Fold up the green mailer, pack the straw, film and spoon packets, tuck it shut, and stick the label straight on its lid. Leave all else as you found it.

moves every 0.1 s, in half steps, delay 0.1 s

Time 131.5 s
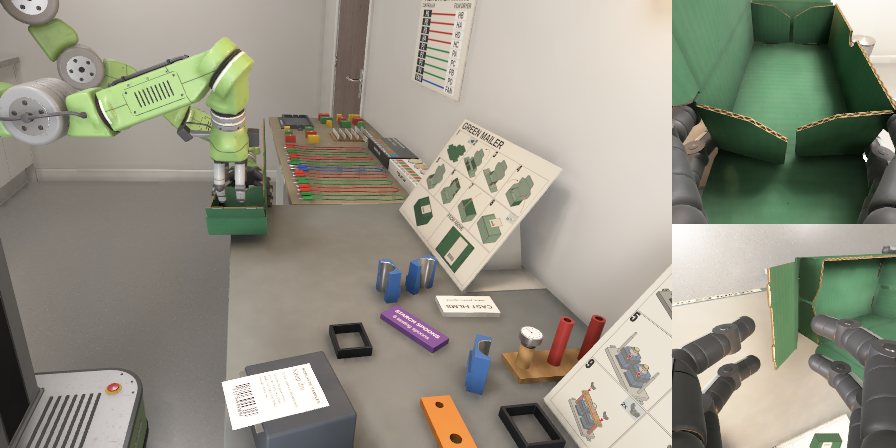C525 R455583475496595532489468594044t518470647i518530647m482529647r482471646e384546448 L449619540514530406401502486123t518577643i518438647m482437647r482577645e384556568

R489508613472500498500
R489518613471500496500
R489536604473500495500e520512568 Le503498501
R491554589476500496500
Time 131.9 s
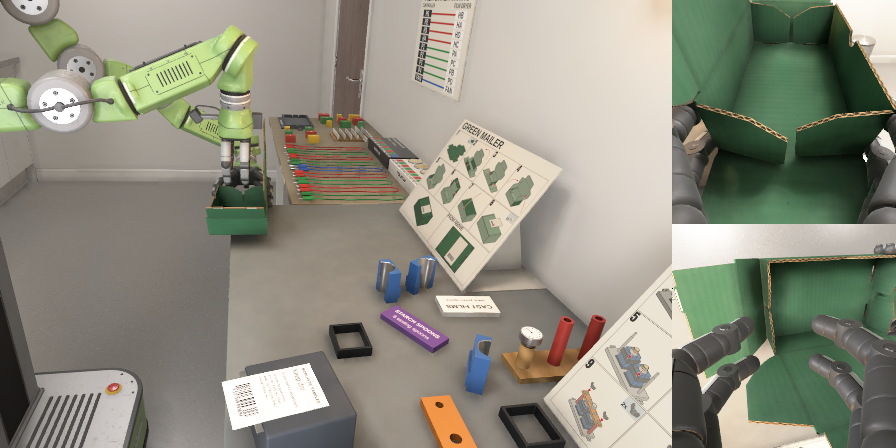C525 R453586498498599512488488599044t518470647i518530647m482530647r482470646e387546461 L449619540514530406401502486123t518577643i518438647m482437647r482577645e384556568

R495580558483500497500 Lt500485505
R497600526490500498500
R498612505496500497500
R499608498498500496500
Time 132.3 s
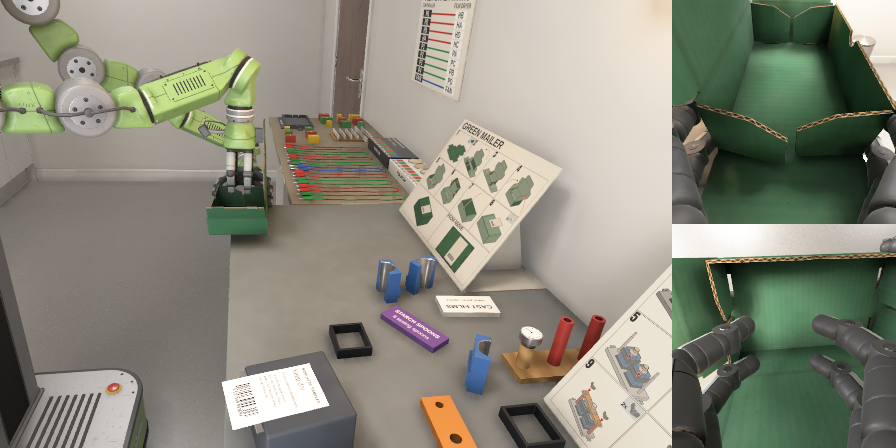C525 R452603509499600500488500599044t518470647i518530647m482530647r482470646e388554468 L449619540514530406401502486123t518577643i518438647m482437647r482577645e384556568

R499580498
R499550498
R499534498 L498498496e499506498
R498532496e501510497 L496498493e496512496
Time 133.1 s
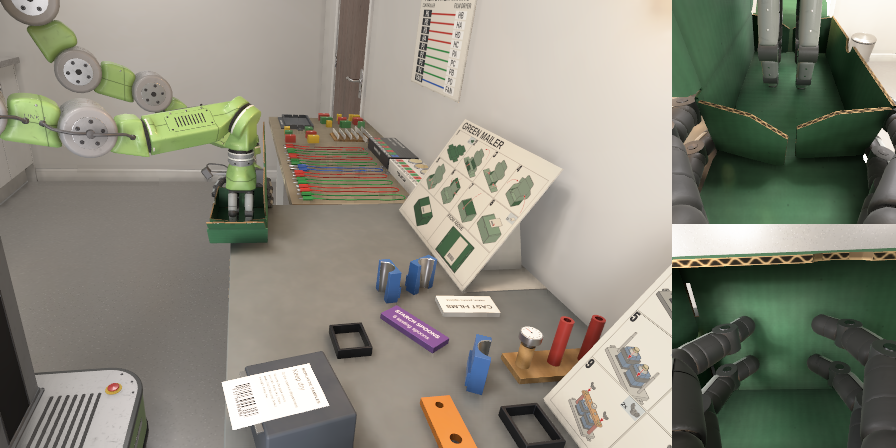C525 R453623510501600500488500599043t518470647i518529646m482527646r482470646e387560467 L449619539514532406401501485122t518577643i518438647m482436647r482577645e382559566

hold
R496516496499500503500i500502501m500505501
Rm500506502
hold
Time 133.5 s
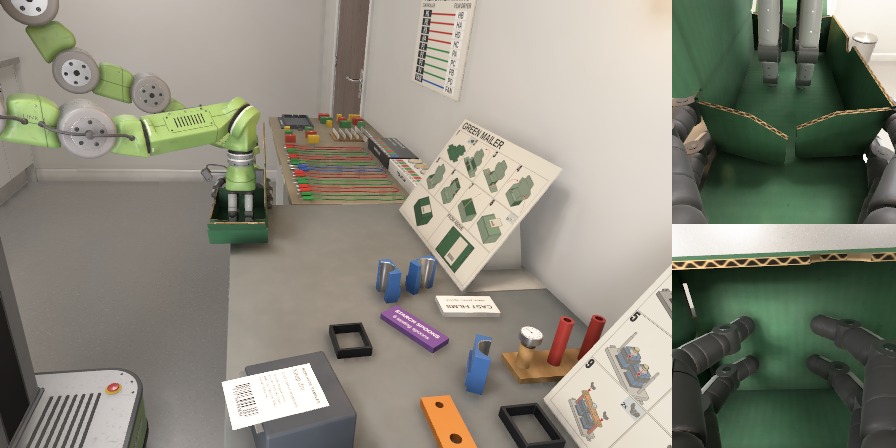C525 R453623510501600500488500599043t518470647i518529646m482527646r482470646e388560468 L449619539515532406401501485123t518577643i518438647m482436647r482577645e382559566

Ri500503502m500507502r500500501 L498492496
Rm500508502
hold
Rm500509502
Ri500504502r500501501
Rm500509502
Rm500509502
R496516496
Ri500505502m500509502r500500501
Ri500505501m500509501
hold
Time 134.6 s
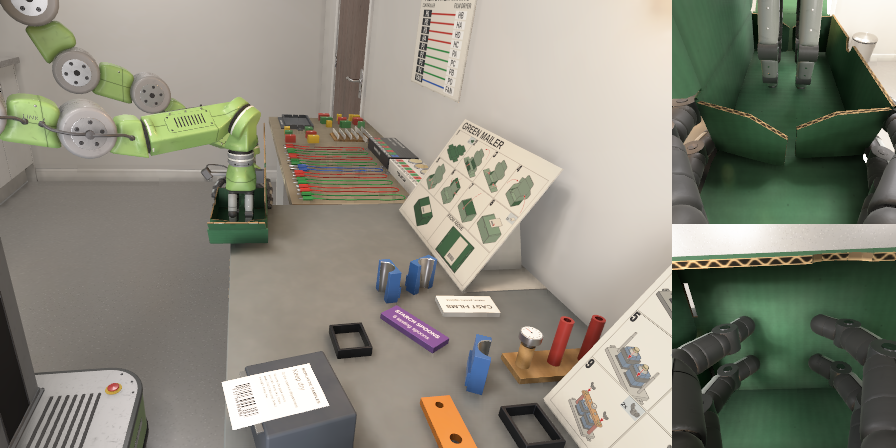C525 R453623510501600500488500599044t518470647i518529647m482531646r482471647e388560467 L449619539515532406401501485123t518577643i518438647m482436647r482577645e382559566

Ri500505501m500509501
Ri500505501
hold
hold
Rm500506502r500499501
hold
hold
Ri500506502r500498501
hold
Ri500506501m500506501r500498500
Rm500505501
hold
hold
Rm500505502
Ri500507502
hold
hold
Rm500505502
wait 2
Ri500508502
Rt500501499i500508501
Rm500504502r500499501
hold
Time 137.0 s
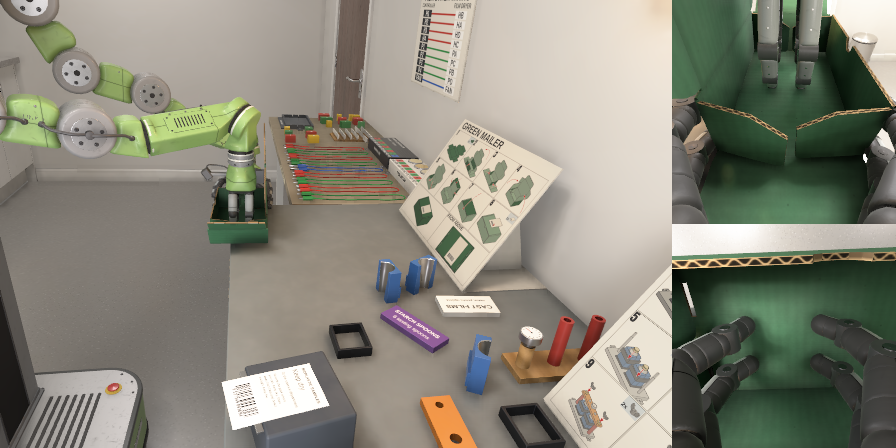C525 R453623510501600501487499599044t518471646i518530647m482530647r482470646e387560467 L449620539515532406401501485123t518577643i518438647m482436647r482577645e382559566

Rt500499500
hold
hold
Ri500505501m500505501
Ri500504501
hold
Ri500503501
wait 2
Ri500502501
hold
Ri500501501
hold
Lt501479507i500549495m500548497r500447505
Ri500500501 L500494496t501484505i500544498m500544500r500453507
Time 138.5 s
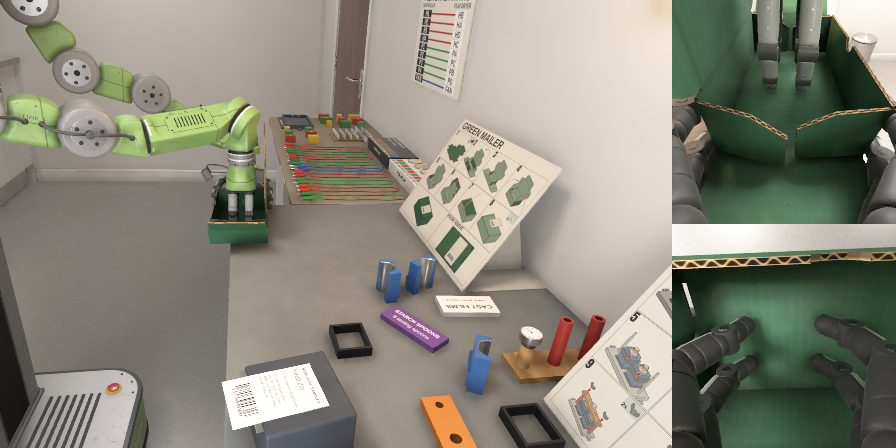C525 R453623510501600500488500599046t518470646i518532647m482530647r482470647e388560467 L449620539515532406401501485123t518577644i518438647m482436646r482577645e382559566

Rr500500501 Lt501487503i500542500m500541502r500456507
Rm500504501 L501494497t500487503
Ri500499501 Lm500540502
Rm500504501 L500494496i500541499m500540502r500456507
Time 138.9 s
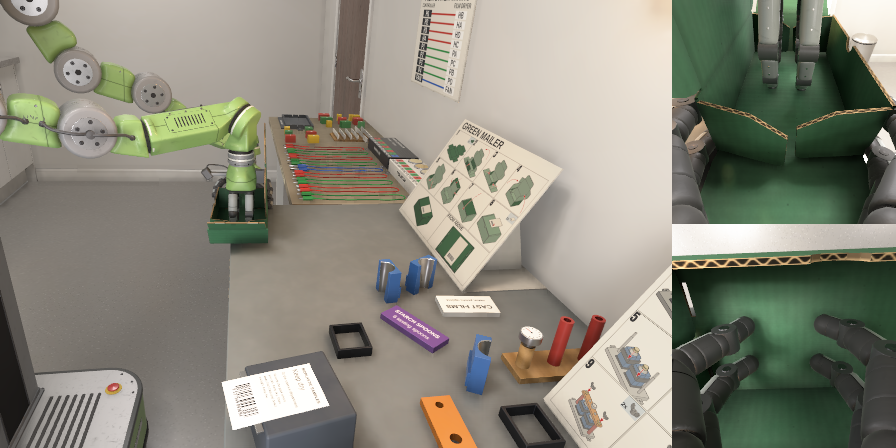C525 R453623510501600500488500599046t518470646i518532647m482530647r482469647e388560468 L450620539515531406401501485122t519577643i518438648m482436647r482577644e383559567

Rr500501500 Li500541499
Ri500498501 L498494496m500539503
Li500540499m500538503
hold
hold
Ri500498501r500502500 Li500539499m500537502
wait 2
Ri500497500r500503500 Li500538500
Rm500503500 Lt499487504m500536503
Li500537500
hold
Lt500487504m500535503
Ri500496500r500504500 Li500536500
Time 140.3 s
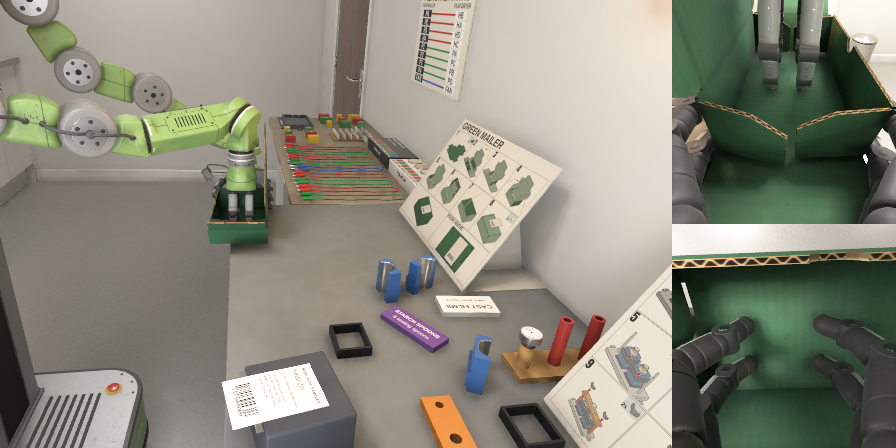C525 R453623510501600500488500599045t518470646i518531647m482531647r482469647e388560468 L450620539515531406401501485122t518576643i518438648m482436648r482577644e383559567

Rm500501501
hold
Li500535500
Ri500496500m500500501 Lm500534502
Ri500495500r500505500 Lt501487504
Li500534500
hold
Lm500533502
Li500533500
Lt500487504
hold
Rr500502500 Li500532500m500533502
Rm500500501 Lm500532502
Rm500499500
Rm500499500
Rm500500499r500502500 Li500532500
Rm500499500
Rm500499500r500501500
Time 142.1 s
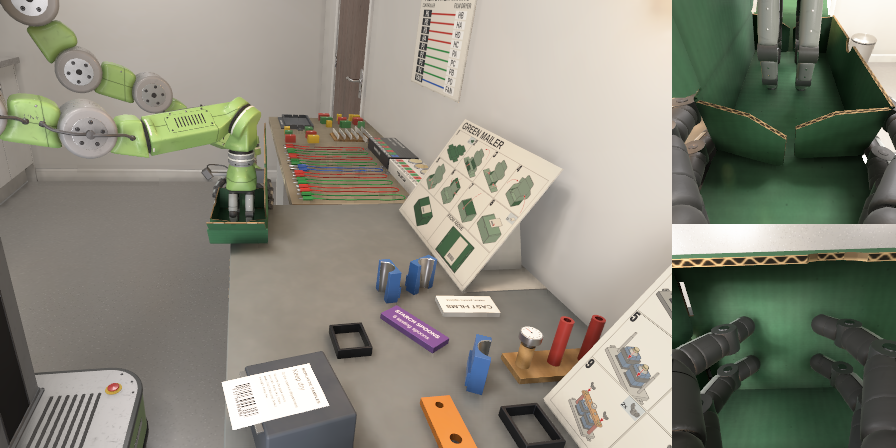C525 R453623510501600501488500599044t518470646i518529647m482530647r482470646e388560468 L450620539514531406401501485123t518576643i518437647m482435647r482576645e383559567

Li500531500
hold
Ri500497500 Lm500532503
Rm500500501
Rr500501501
Lm500531503
Lt499488504
Li500531500r500457507
hold
Ri500498500r500500501
Rm500501500 Lt500488503
hold
Lt501488503
Lr500458507
Rr500499500 Lt501488504
hold
hold
Rr500499501
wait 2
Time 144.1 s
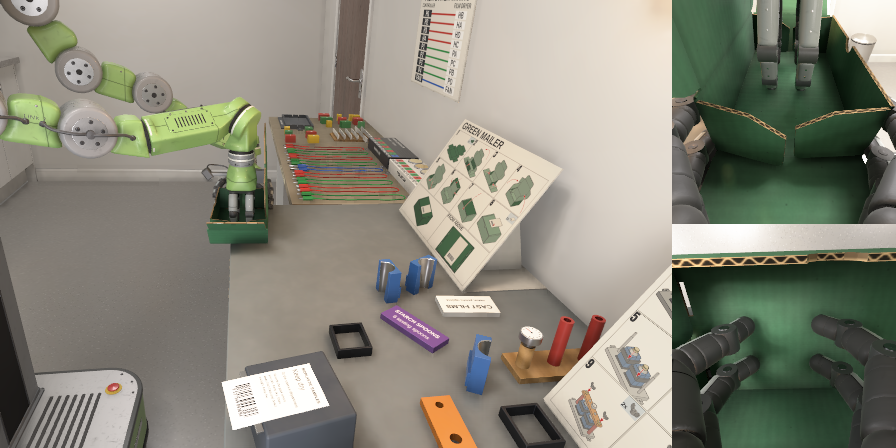C525 R453623510501600500488500599044t518470646i518530646m482530646r482471646e388560468 L450620539514531406401501486123t518575643i518437647m482435647r482576645e383559567

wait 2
Rm500501501r500498501 Lm500530502
hold
Ri500499500 Lt500480507i500538497m500537500r500448505
Lt500483506i500535498m500536500r500452507
Ri500499501 Lt500489503i500530501m500531503r500458507
Lt500493501i500528503m500529505r500462506
Lr500463506
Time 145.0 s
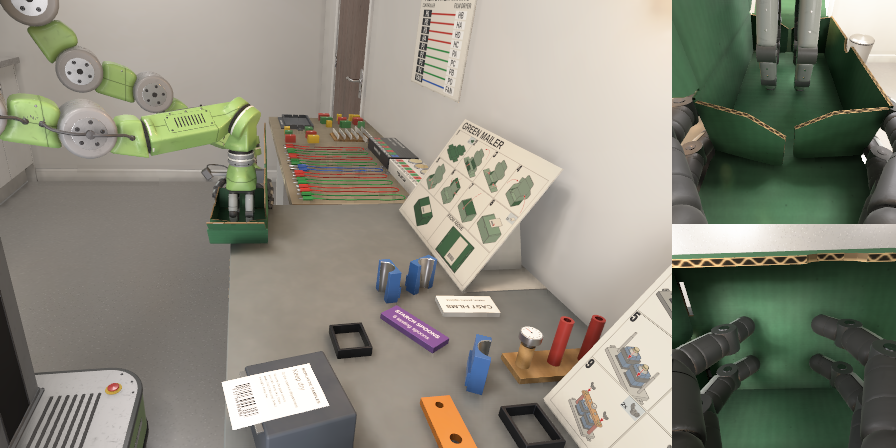C525 R453623510501600501488500599044t518470646i518529646m482530646r482470646e388560468 L450620538514531406401501486123t518575644i518436647m482435646r482575645e383559567

Rm500501501 Li500528503m500529505
Lt500492502i500528503m500528505r500464506
Ri500500501r500498502 Li500527503r500465507
Lt500491503m500527505r500466507
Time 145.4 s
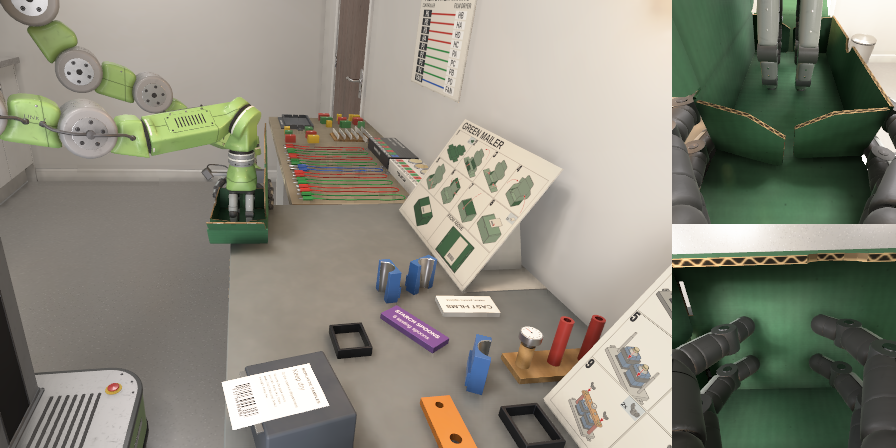C525 R453623510501600500488500599044t518470646i518529647m482530647r482471647e388560468 L450620539514531406401501485123t518575643i518436648m482435648r482575645e383559567

Rm500502501 Li500526503r500467507
Rr500497501 Lm500526505
Lm500526504r500468506
Li500525503m500525504r500469507
Li500525502r500470506
Rm500502500 Lm500524503r500471506
Rr500496500 Li500524502r500472506
Ri500501500 Lm500523503
Li500523502m500522503r500473506
Lr500474506
Li500522502m500521503
Lr500475507
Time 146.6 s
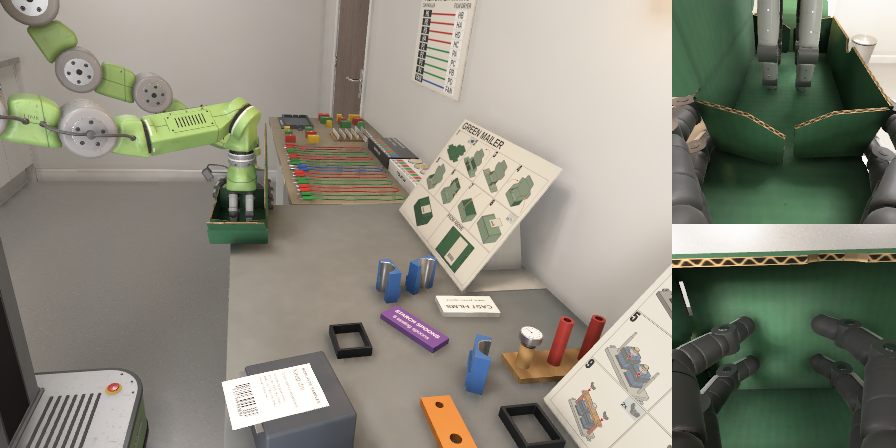C525 R453623510501600500488500599044t518470646i518530646m482530646r482471646e388560468 L450620539514530406401501485123t518575643i518436648m482435648r482576644e383559567

Rr500496502 Lm500520503r500476506
Li500521501
Lm500519503r500477506
Ri500501501m500502501 Lr500478506
Li500520502m500518503
Lt501491502r500479506
Li500519502m500517503r500480506
Rr500495501 Li500519503
Ri500502501 Lm500516504r500481506
Lt500491503i500518503r500482506
Lt500492503m500515504
Lm500515503r500483505
Lr500484505
Li500517503m500514503
Rr500494501 Lr500485505
Li500517502m500513502
Ri500502502 Li500516502r500486504
Lr500487504
Rm500503501 Lm500512502
Lr500488504
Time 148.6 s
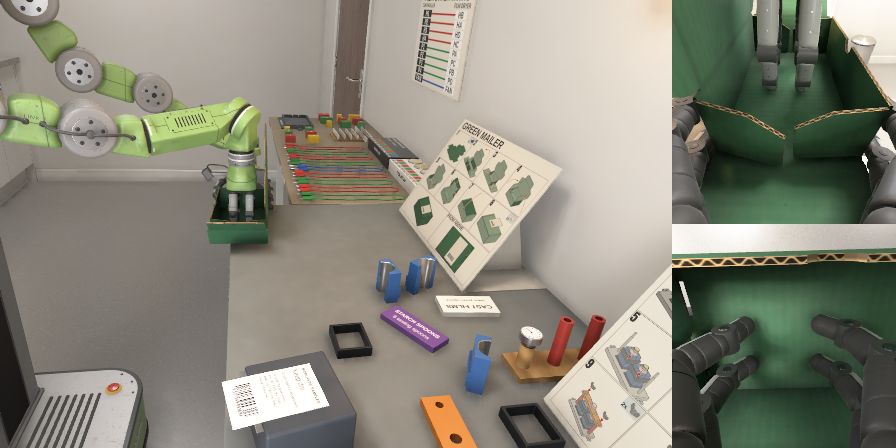C525 R453623510501600501488499599044t518470646i518529647m482530647r482470646e388560468 L450620538514530406401501485123t518575643i518436648m482434647r482576644e383559567

Li500515502m500511502r500489504
Ri500503502
Ri500503501 Lt500492502r500490503
Li500514502m500510502
Ri500504501r500495502 Lr500491503
Lt500491503m500509503
Lt500492503i500513502r500492503
Lm500509503
Rr500495501 Lm500509502r500493503
Li500513502m500508502
Lr500494503
Rm500502500 Li500512502
Lm500507502r500494502
Ri500504501 Lt500492502r500495502
Lm500506502
Li500511502r500496502
hold
Rm500501500 Lm500506501
Lr500496501
Li500510502m500505501r500497501
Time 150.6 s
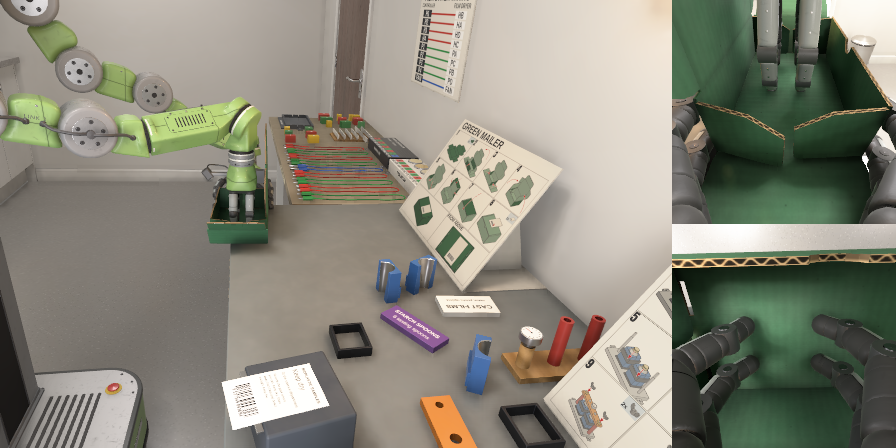C525 R453623510501600500488500599044t518470646i518530647m482531647r482470647e388560468 L450619538514530406401501485123t518575643i518435648m482433648r482578644e383559567

hold
Rm500500501
Lm500504501r500498501
Li500510502
Rr500495501 Li500509502
Rm500499500 Lm500504501
Lm500503501r500499501
Lr500499500
Li500509502
hold
hold
Lr500499500
Li500508502r500500499
Lm500503501r500501500
Ri500505501m500498500 Lm500502500
hold
hold
Lt501492503
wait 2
Lt501493502i500508501
Lm500502501
hold
Rm500497499
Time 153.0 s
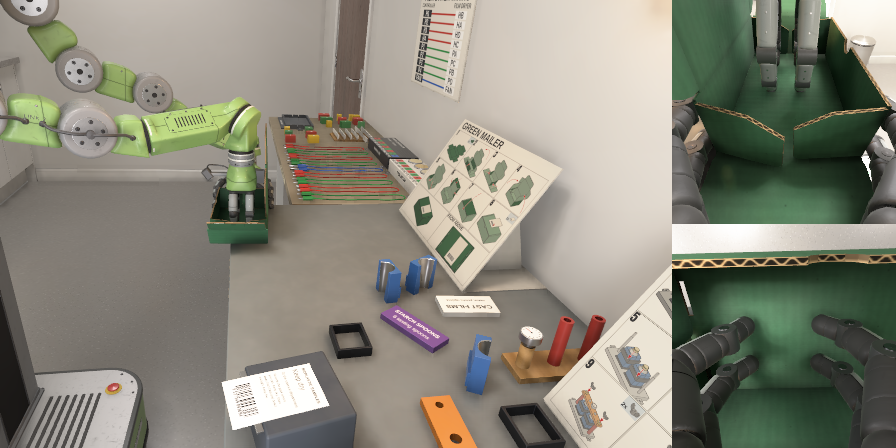C525 R453623510501600500488500599044t518470646i518530646m482531647r482470647e388560468 L450619538514530406401502486124t519574644i518435647m482432647r482579643e383559567

Lm500502501
Lt500493502
Ri500505502m500501501r500495501
Li500507502m500501500
hold
Rm500501500
Rm500502500
hold
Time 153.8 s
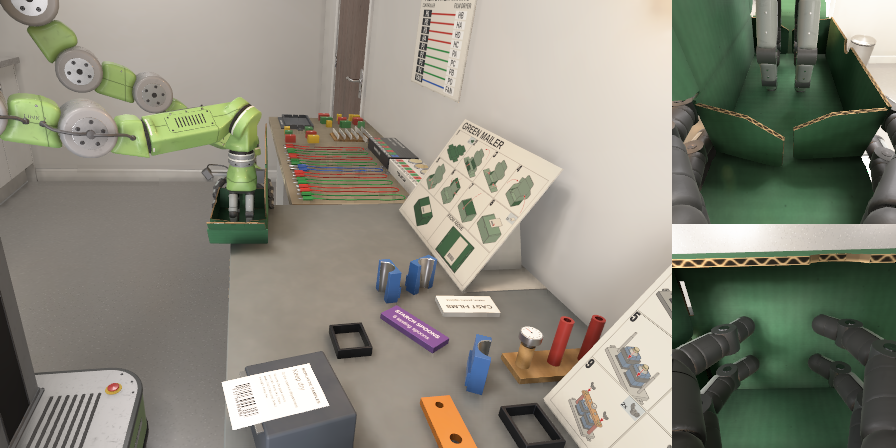C525 R453623510501600500488500599044t518470646i518530646m482530646r482470646e388560468 L450619538514530406401502486124t518574644i518434647m482432647r482579643e383559567

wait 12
Li500507502
hold
hold
hold
hold
Lt501486505i500515501m500509500r500494503
Lt501492502i500510501m500504500r500499500
Lt501496499i500505502m500498501r500505497
Ri500505502 Lt500498499i500504503m500497502r500506496
Lt500499499i500503503m500497501
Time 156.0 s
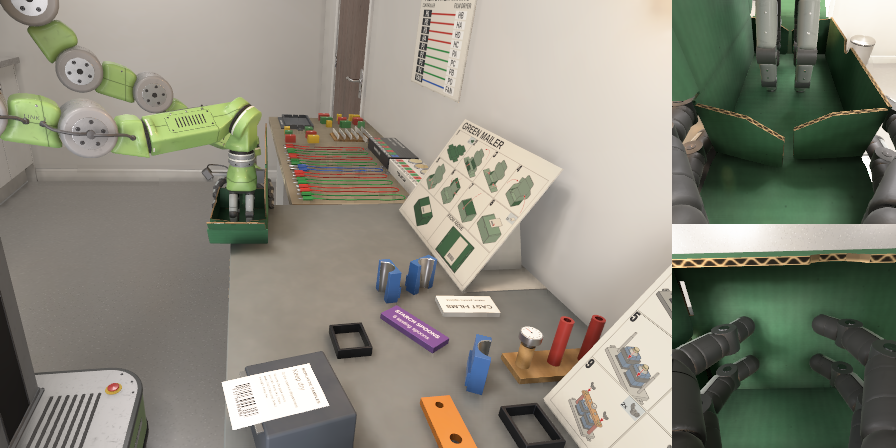C525 R453623510501600500488500599044t518470646i518530646m482530646r482470646e388559468 L450619538514530406401502486125t519575642i518434648m482431648r482581642e383559567

Lt500495501i500503502m500498500r500502499
Lt500497500i500503501
Li500502501
hold
Lt500497501i500501500r500499500
hold
Lt500496502
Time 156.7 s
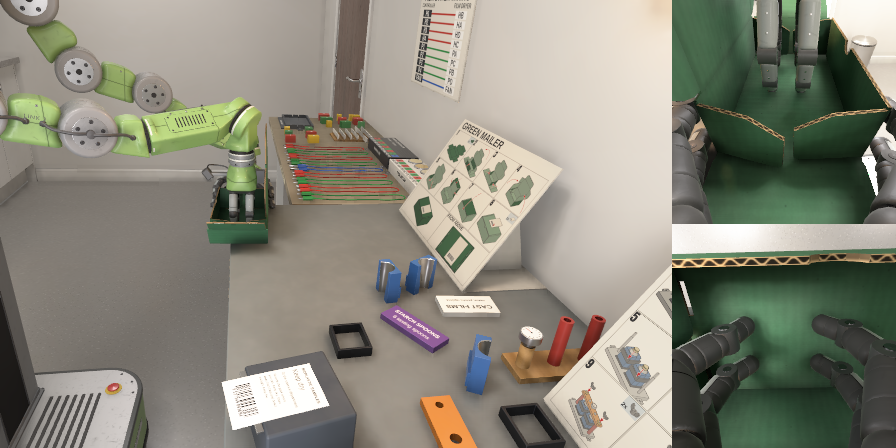C525 R453623510500600500488500599044t518470646i518530647m482530646r482470646e388559468 L450619538515530406401502485126t518575642i518433648m482429648r482583641e383559567

Li500501500
hold
Li500500501
hold
Lt500493502i500500501
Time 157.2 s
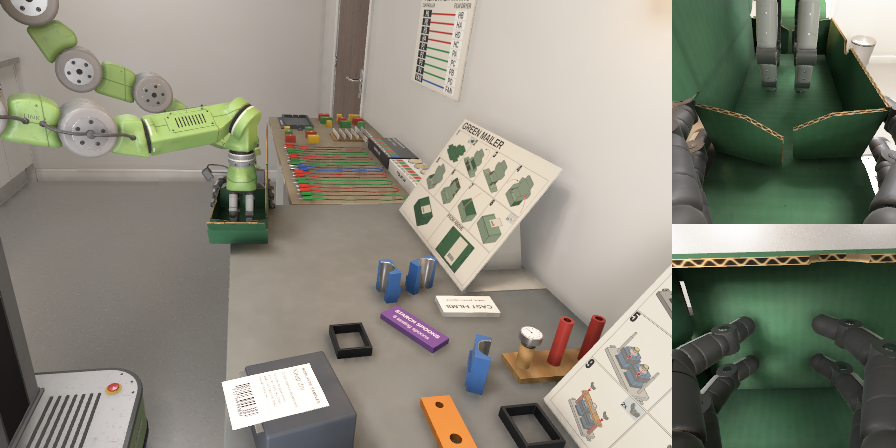C525 R453623510501600500488500599044t518470646i518530647m482530646r482470646e388559468 L450619539514530406401502486126t518574642i518430648m482429648r482582640e383559567

Lt500496501i500502500
Li500502500
Rr500495502
hold
Li500502500
hold
Rr500495501
hold
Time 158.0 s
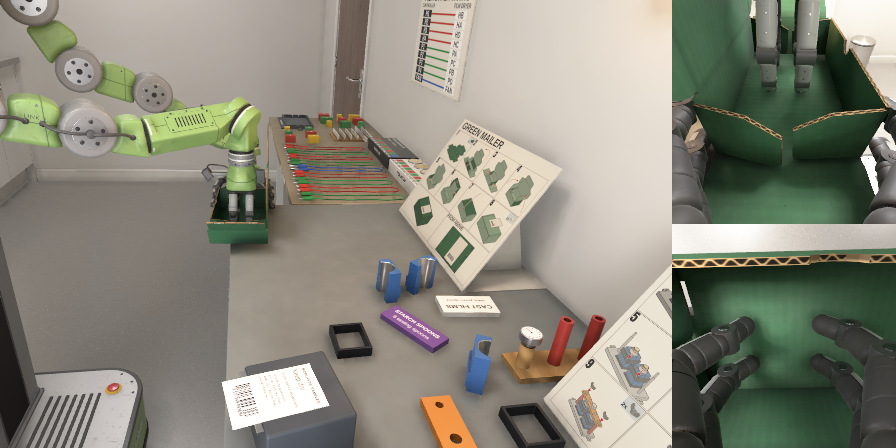C525 R453623510501600500488500599044t518470646i518530647m482530646r482470647e388559468 L450619538514530406401502486126t518574642i518431647m482429648r482582640e383559567

hold
hold
Li500501501
Lt499497501
hold
Rr500494501
hold
Lt500496501
hold
hold
Lt501497501
hold
hold
Ri500505501
hold
Lt500496501
hold
hold
Li500503500
hold
hold
Li500502501
Li500501501
Rr500494501 Lt499497501
hold
Li500502501
Ri500505502m500499500
hold
Lt500496501
hold
hold
hold
Lt501496501
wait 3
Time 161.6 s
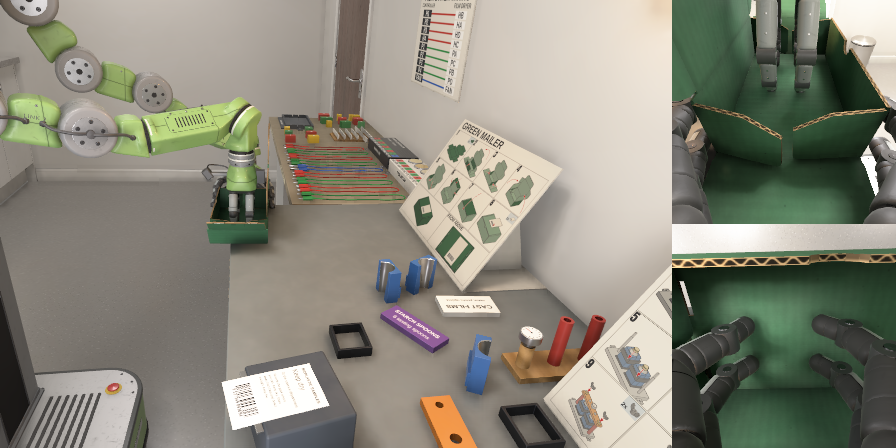C525 R453623510501600500488500599044t518470646i518530647m482530646r482470646e388559468 L450619538514530406401502486126t519574642i518431647m482429648r482582640e383559567

hold
hold
hold
hold
hold
Lt499497501
hold
hold
hold
hold
hold
hold
hold
hold
Lt500496501
Li500503500
hold
Rr500495501 Lt501496501
Li500502501
hold
hold
Li500502501
hold
Lt500497501
Li500502501
Lt499497501
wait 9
Lt501496501
Ri500506502
hold
hold
hold
hold
Lt500497501
Rr500495502
Lt499496501
hold
hold
hold
Rr500494501
R495516494498498501500
R499514494498496501500i500505501
R504514496498494501500 L501498497
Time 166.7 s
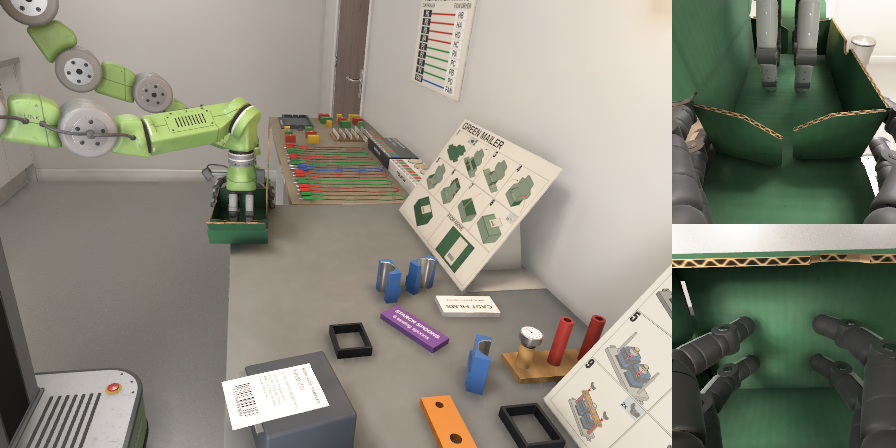C525 R453623510501600500487500599045t518470646i518530647m482530646r482470647e388559468 L450619538514530406401502486126t518574642i518431647m482429648r482582640e383559567

R507512496498492501500
R510512497498492501500 L504500498
L502500499t501498501
R500500496t500503501i500497501m500496500r500504500
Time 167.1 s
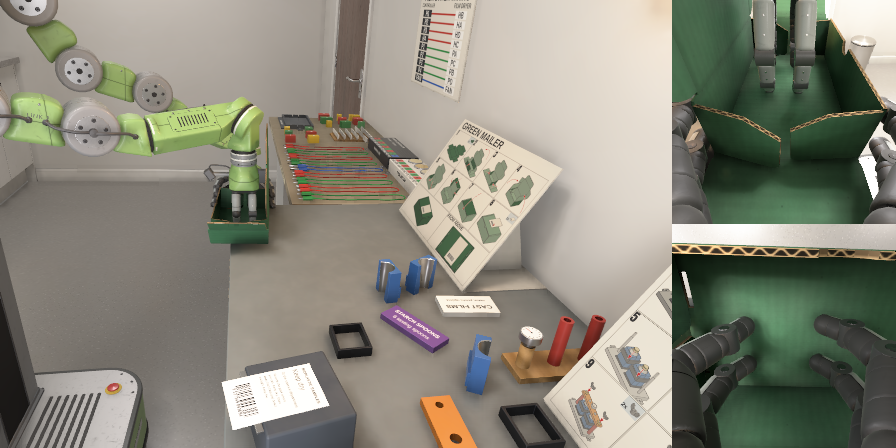C525 R455623510500600500482501598046t518470646i518532647m482530646r482467647e390559469 L450619538514530406401502486126t518573642i518431647m482429648r482582640e384558567

R495470494t500509501i500490500m500495500r500511500 Li500503501
R495434494t500507500i500488499m500495500r500513499
R494400492504500500500t500506499i500494499m500495500r500506499
R490390485513500503500t500503500i500495500m500495500r500505500
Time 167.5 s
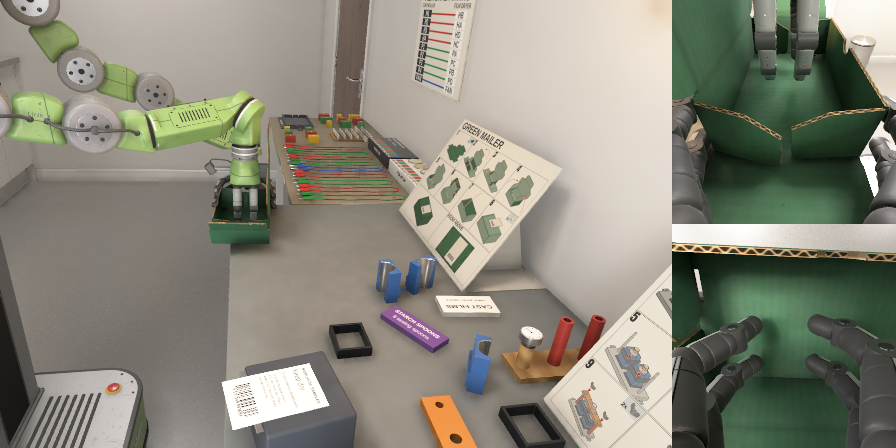C525 R455615510500600500482501598030t518477647i518523647m482525646r482477647e389555468 L451619539514530406401502486126t519573642i518431647m482429648r482582640e384558567

R496386473522500505500t500502500i500498500m500498500r500503500
R504396458529500505500t500506498i500490497m500492497r500510497
R512416438535500507500t500501500i500499500m500499500r500501500
R515442421538500508500t500499501m500500501
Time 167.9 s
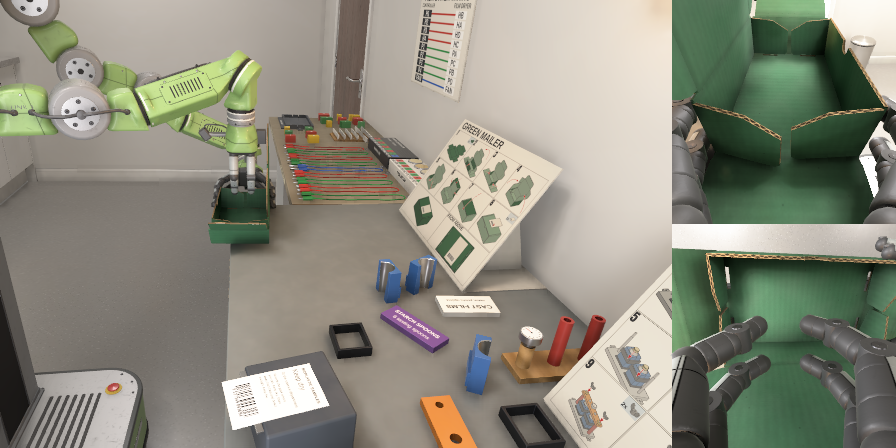C525 R454593505498599516482484597019t518482645i518517645m482518645r482484645e388548460 L450619539514530406401502486126t519573642i518431647m482429648r482582640e384558567

R516466405538500508500
R516486396538498508500 Lt499498501
R515500395538498508500r500499500
R515514399538500508500
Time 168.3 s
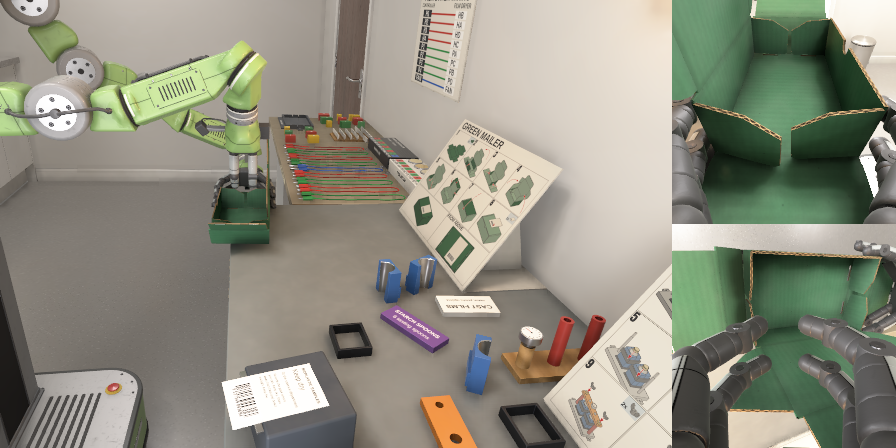C525 R458587487493591542483458589024t518480647i518520646m482520647r482481647e388547447 L450619539514530406401502486126t518573643i518431647m482429648r482582640e384558567

R514530406539500507500
R514546411538500506500
R513556413537500506500
R509550428531502505500
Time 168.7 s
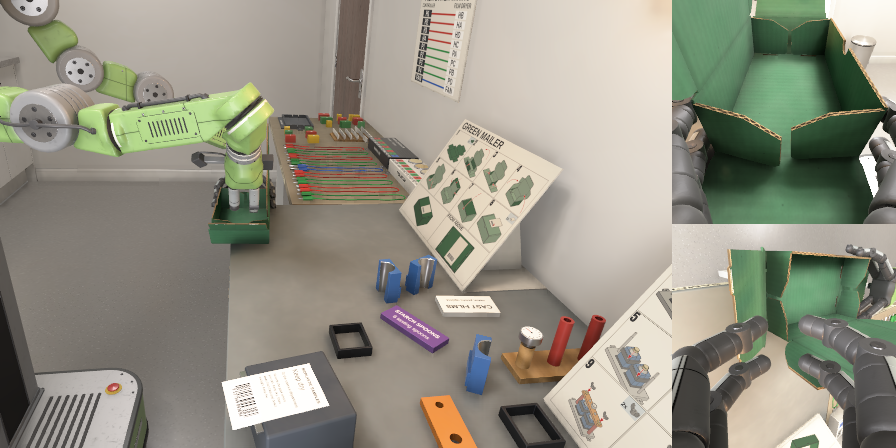C525 R461594468488575565486434574024t518480647i518520646m482520647r482480647e393550435 L450619539514530406401502486126t518573643i518431647m482429648r482582640e384558567

R504530458519502502500 Li500502500
Lt500498500
hold
hold
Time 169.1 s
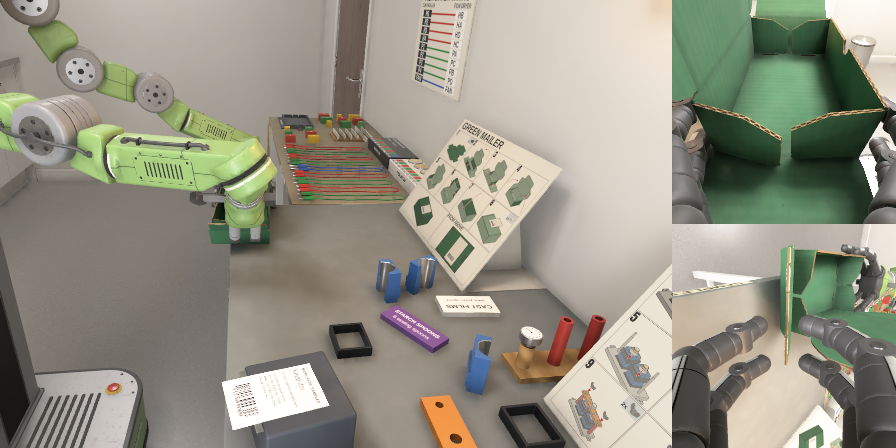C525 R463599461487567573488426566024t518480647i518520646m482520647r482480647e395551432 L450619538514530406401501486126t518573642i518431647m482429648r482582640e384558567

Lt501498501i500502501
R498498501
hold
hold
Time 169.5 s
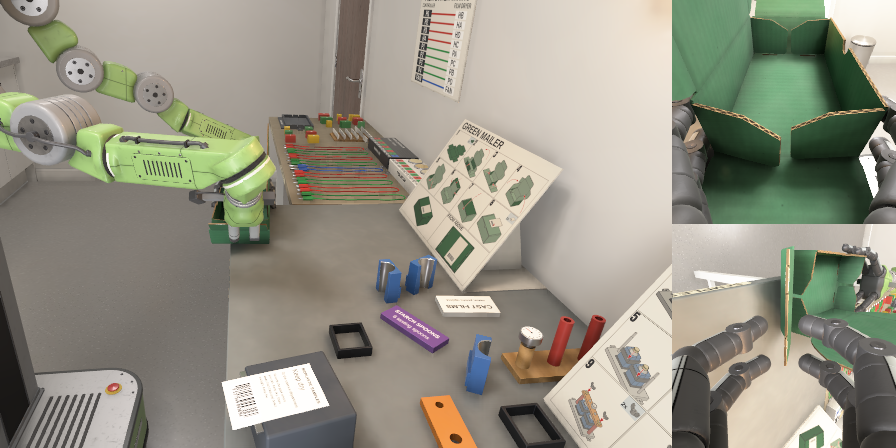C525 R463599461487567573488426566024t518480647i518520646m482520647r482480647e395551432 L450619538514530406401502486126t519573643i518431647m482429648r482582640e384558567

hold
hold
hold
Lt499498500
hold
hold
hold
Lt500498501
hold
hold
Li500503502
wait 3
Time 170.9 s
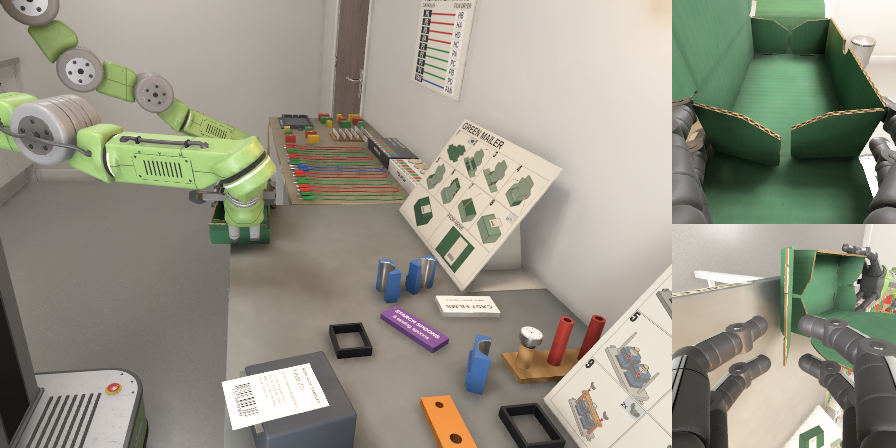C525 R463599461487567573488426566024t518480647i518520646m482520647r482480647e395551432 L450619538514530406401502486126t518573643i518430648m482429648r482582640e384558567

Lt500497501i500504501
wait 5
Li500503500
hold
hold
hold
hold
Lt500498500
hold
hold
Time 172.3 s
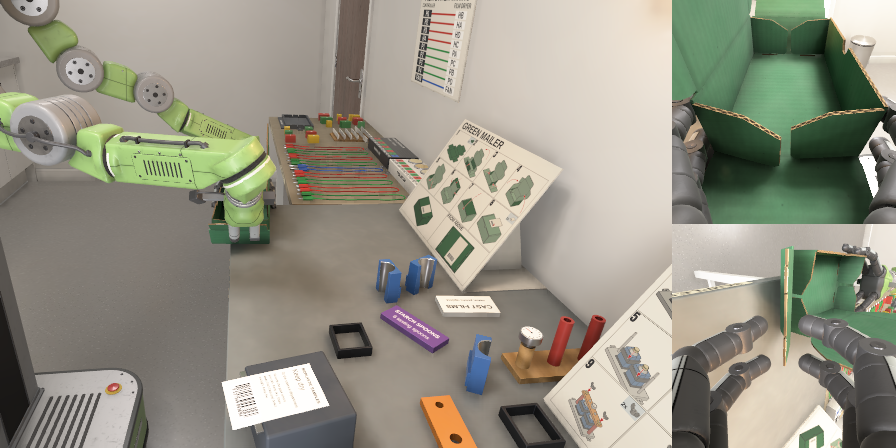C525 R463599461487567573488426566024t518480647i518520646m482520647r482480647e395551432 L450619538514530406401502486126t518573643i518430648m482429648r482582640e384558567

Lt500498501i500502501
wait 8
Li500502502
hold
hold
hold
Li500504501
hold
hold
Li500504500
hold
hold
hold
hold
hold
Li500502501
hold
hold
hold
hold
Li500502501
hold
hold
hold
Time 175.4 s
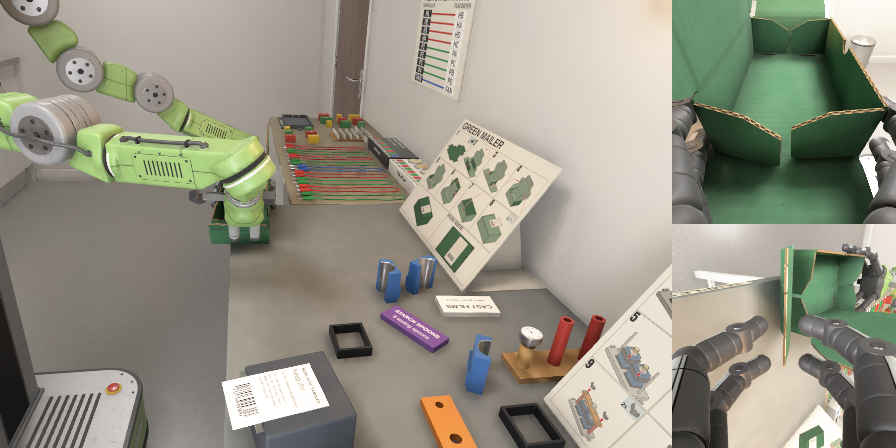C525 R463599461487567573488426566024t518480647i518520646m482520647r482480647e395551432 L450619538514530406401502486126t518573643i518431647m482429648r482582640e384558567

hold
Lt500498500
hold
hold
hold
Lt500498501
hold
hold
Lt500497501
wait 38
Li500503501
hold
hold
hold
hold
hold
hold
R482512509507506501500
R468524520513510503500 Li500503500
R468530529510510502500
R481524534506506499500
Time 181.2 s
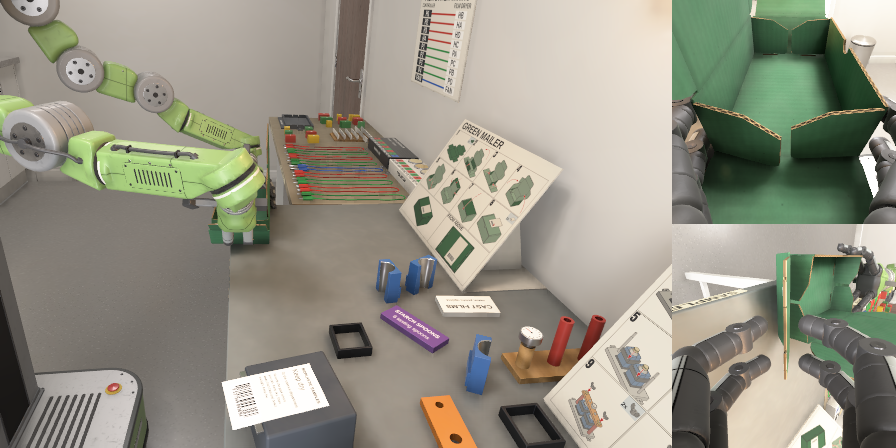C525 R459603465490563577492422563024t518480647i518520646m482520647r482480647e389555433 L450619538514530406401502486126t518573643i518431647m482429648r482582640e384558567

R489524537
R493522535
R495514522 Li500502501
R497504508500500500500
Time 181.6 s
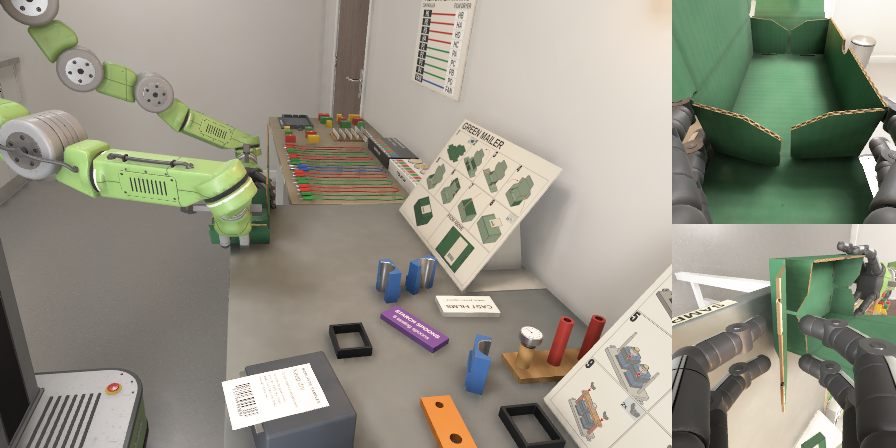C525 R457607471491562578492422562024t518480647i518520646m482520647r482480647e387559435 L450619538514530406401502486126t518573643i518431647m482429648r482582640e384558567

Li500502502
Rt500504500i500497500m500497500r500503500
Rt500506500i500495500m500495500r500505500
Rt500506500m500495500r500505500
Rt500506500i500495500m500494500r500505500 Li500504501
